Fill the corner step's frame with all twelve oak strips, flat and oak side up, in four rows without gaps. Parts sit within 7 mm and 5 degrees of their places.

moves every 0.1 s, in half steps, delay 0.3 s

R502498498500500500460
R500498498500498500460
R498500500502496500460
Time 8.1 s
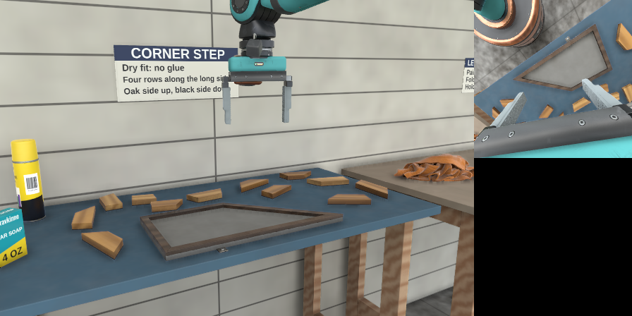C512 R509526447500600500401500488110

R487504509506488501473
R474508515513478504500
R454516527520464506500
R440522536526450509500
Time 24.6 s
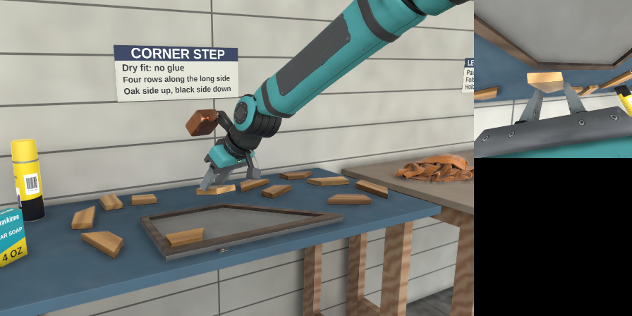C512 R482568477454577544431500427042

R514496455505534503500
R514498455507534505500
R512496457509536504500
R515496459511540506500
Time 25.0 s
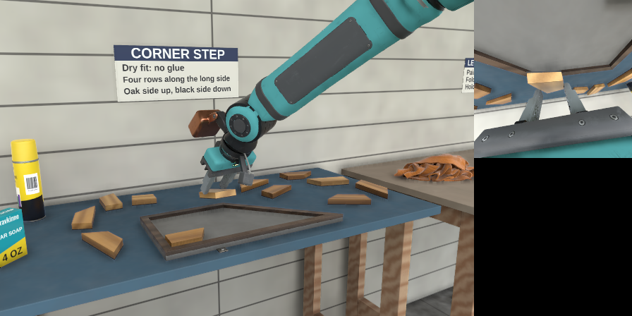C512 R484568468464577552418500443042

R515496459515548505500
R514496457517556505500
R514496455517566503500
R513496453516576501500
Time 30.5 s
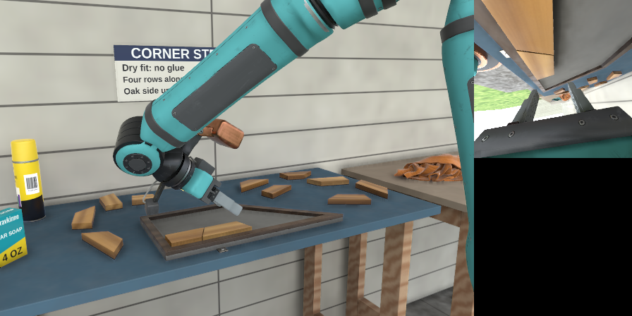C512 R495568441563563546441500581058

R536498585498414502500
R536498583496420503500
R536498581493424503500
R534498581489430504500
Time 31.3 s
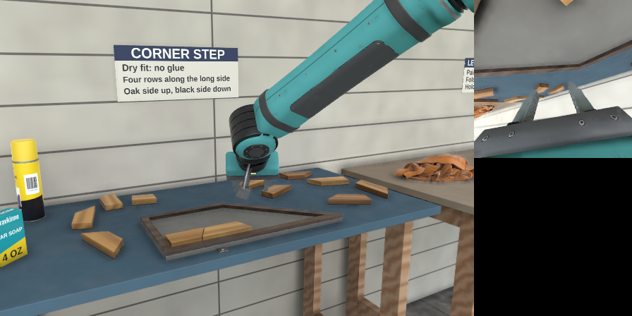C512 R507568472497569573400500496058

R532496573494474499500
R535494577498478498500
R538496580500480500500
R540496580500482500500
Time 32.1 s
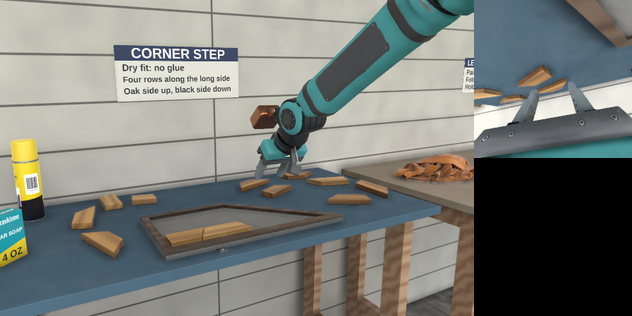C512 R519568499472575561409499459058

R534498571507478505500
R532498569509476504500
R532498569509468506500
R532496569510458508500
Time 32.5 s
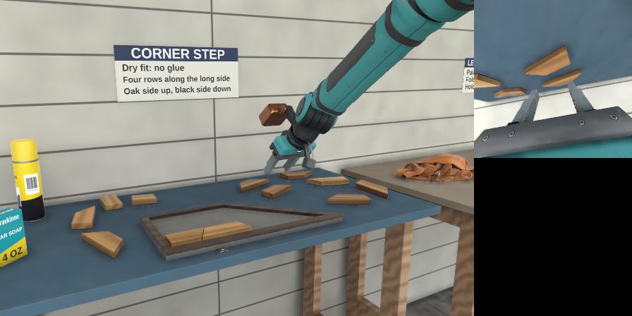C512 R527568515463573558415500447058

R534496571510448510500
R535496575510436510500
R535496577508428511500
R535498577506422509500
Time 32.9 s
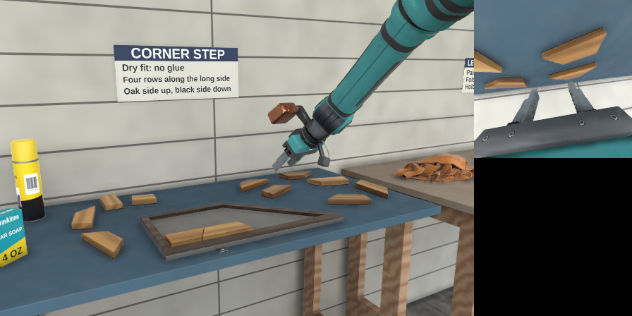C512 R532568527451569553426499432058

R536502573503422507500
R535510567501424504500
R532518559500430502500
R525526548498440500500
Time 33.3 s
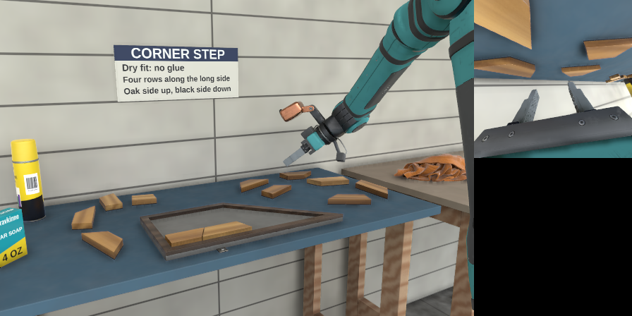C512 R539568543426563525468500405058

R517530533498456500500
R510530519500474500500
R503524507500486500500
R500514502
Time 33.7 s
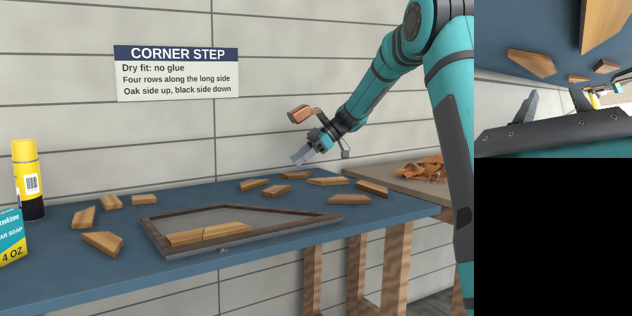C512 R545571554422562492510500401058

R498508500
hold
R500500498
hold
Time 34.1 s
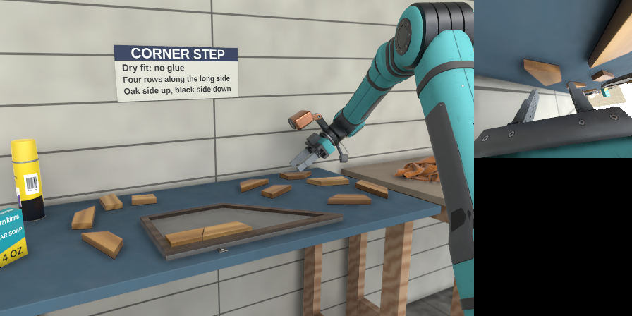C512 R546576556423561485519500402058

hold
hold
hold
R498498498
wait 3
R500500498
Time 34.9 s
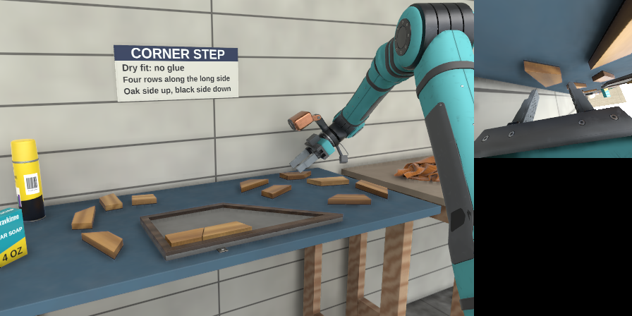C512 R545576556423561485519500402058

R497506496
R497510496
R498514498
R500512500
R500510500
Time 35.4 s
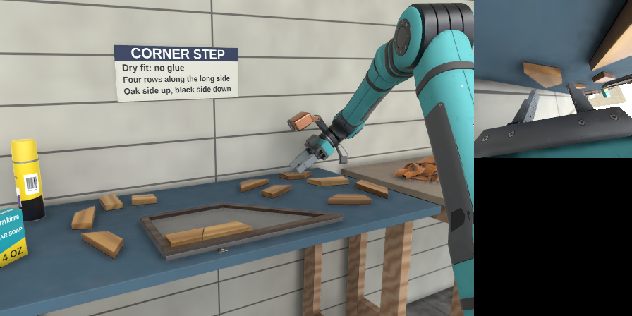C512 R545577556423561485519500402058

hold
hold
hold
R500498498502500500472
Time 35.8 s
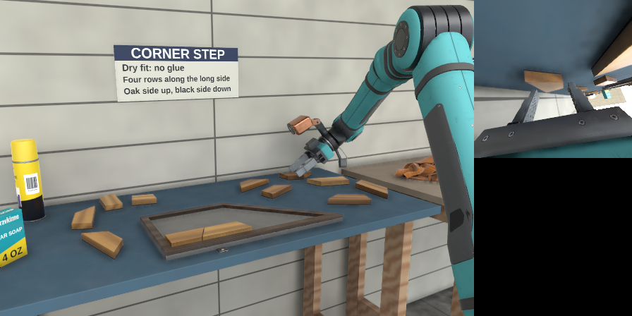C512 R545580556423561485519500402058

hold
hold
hold
R500496498
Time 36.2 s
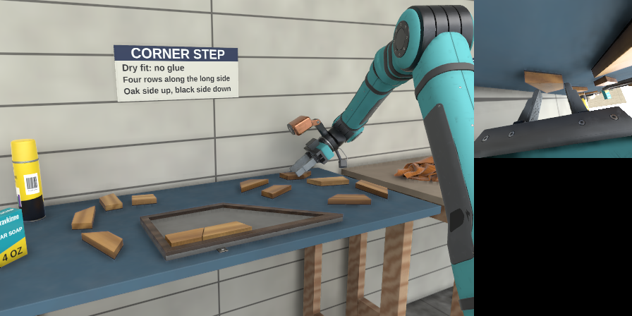C512 R545580556423562485519500402045

R500488498
R500478498
R499464496
R499456494
R497450484
R492450471500498500500
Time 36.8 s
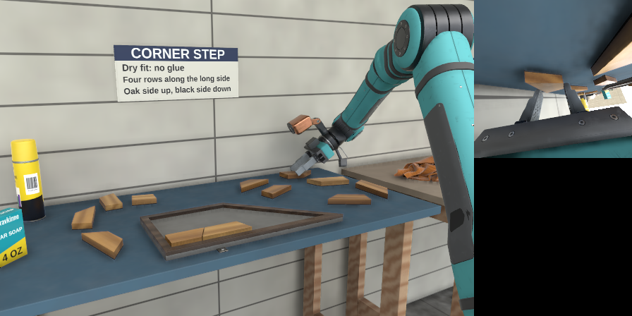C512 R545579556423562485519500402042

R481458445500496500500
R472470418500494500500
R463482389500492500500
R459490369498490500500
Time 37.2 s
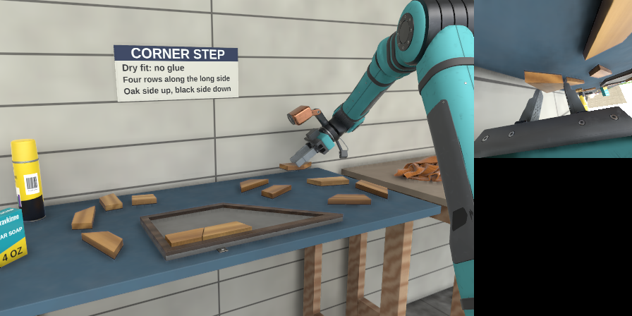C512 R545572554423562485519500402042

R457496360498490500500
R456498356498490500500
R454498354500490500500
R454496354500488500500
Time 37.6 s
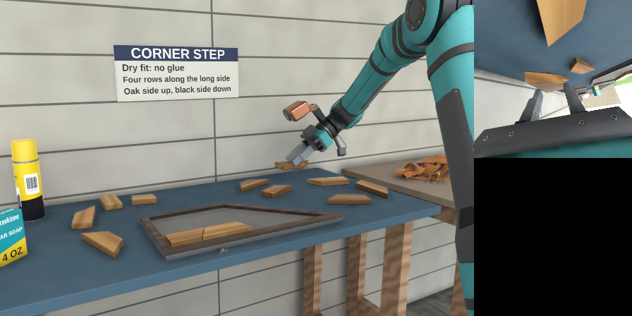C512 R538567535423562482524501403042

R454496354500488500500
R456498356500488500500
R456498356498490500500
R454496356498490500500
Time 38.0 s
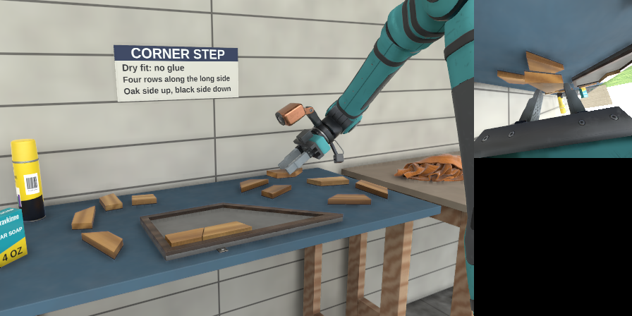C512 R530567508425561477530500404042

R454498356498490500500
R454498356500488500500
R457504362500488500500
R461506371500490500500
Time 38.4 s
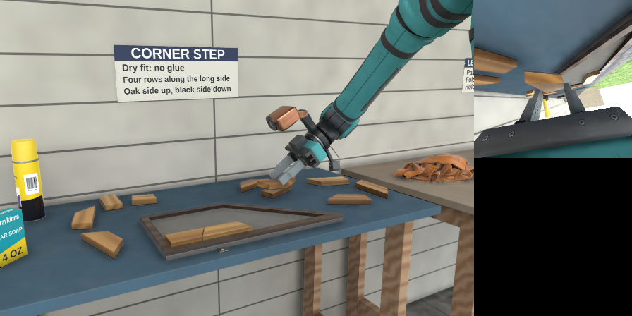C512 R522567482426561472536500407042

R468512394498492500500
R476516417498494500500
R484518450
R493516473500498500500
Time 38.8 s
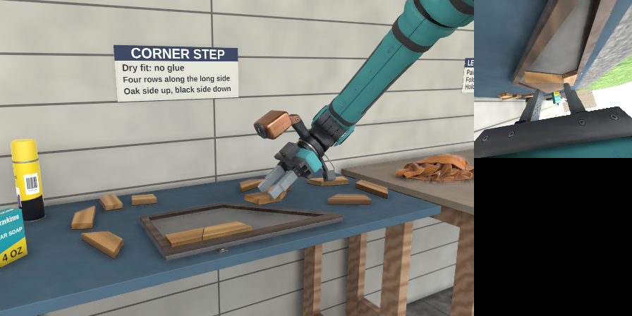C512 R514568459428562467541500409042

R498510490
R499506496
hold
hold
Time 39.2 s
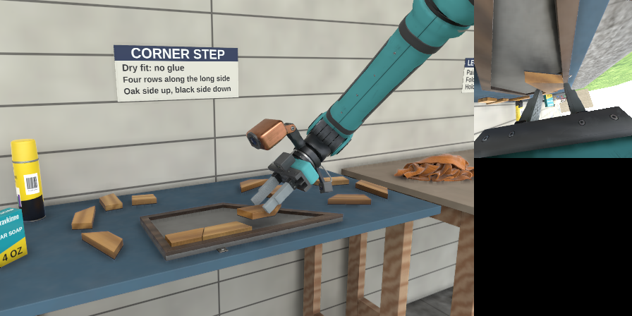C512 R510571445429561465544499410042

hold
hold
hold
R502498500
R504498499
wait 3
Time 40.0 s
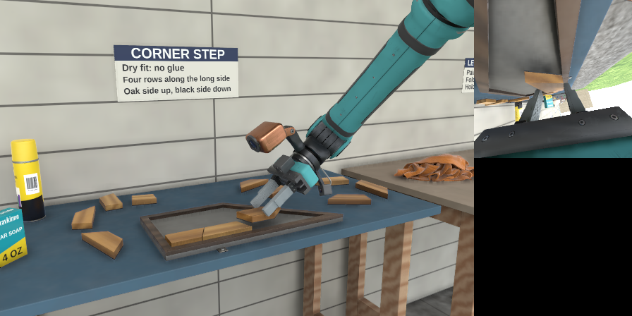C512 R510572444430562465545499411042

hold
R500500500
R500504500
R500508498
R500508498502500500500
R500508498
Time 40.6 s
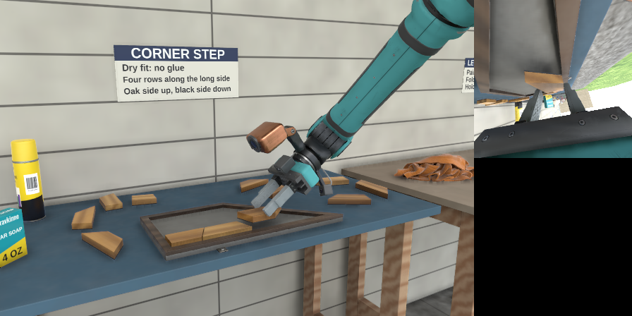C512 R510573444430562465545499411042

R502508498
R502508498
R501506496
R499506496
